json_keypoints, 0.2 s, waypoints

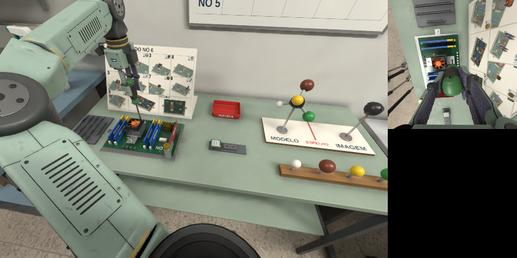R 728 317 197, 0 0 -100, 100 -10 0, 32. Base. Head 9 46. Camera 235 12 530, 69 10 -72, 15 -99 0
{"arm": {"points": [728.1, 316.8, 316.8, 702.3, 319.8, 196.8, 753.6, 314.9, 196.7]}, "base": [0.0, 0.0, 0.000], "head": [0.151, 0.800]}

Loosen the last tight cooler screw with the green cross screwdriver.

{"arm": {"points": [730.0, 318.3, 313.8, 715.0, 302.6, 193.8, 744.0, 334.5, 193.8]}, "base": [0.0, -0.2, 0.000], "head": [0.145, 0.798]}
